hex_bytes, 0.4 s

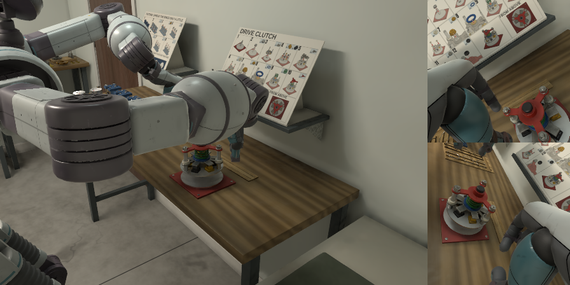R 61 494 960, 1 100 -1, 2 1 100, 15, tips 24 33 133, 26 84 135, 9 55 92. L -114 441 1168, 6 100 4, -80 7 -60, 24, tips 22 -27 154, 22 -88 155, 9 -55 93. Base. Camera 702, 0 42 91, 100 0 0

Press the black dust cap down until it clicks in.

done
